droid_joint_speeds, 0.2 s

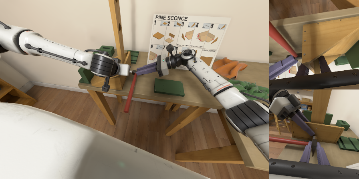R joints 67 5 -61 50 -66 68 -73, 545 146 49, -16 87 -46, 98 18 -1, 21. L joints 106 53 -117 132 40 -76 -80, 511 233 53, 71 12 -70, -17 99 0, 29. Torso joints 291. Base. Head 20 52. Camera 140 25 413, 58 21 -79, 34 -94 0

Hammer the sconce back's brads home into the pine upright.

[0.10, 0.36, 0.05, 0.16, 0.04, 0.27, 0.02, 1.00, -0.01, -0.02, 0.01, -0.01, 0.00, 0.00, 0.01, 1.00, 0.000, 0.000, 0.000, 0.00, 0.00, 0.00]
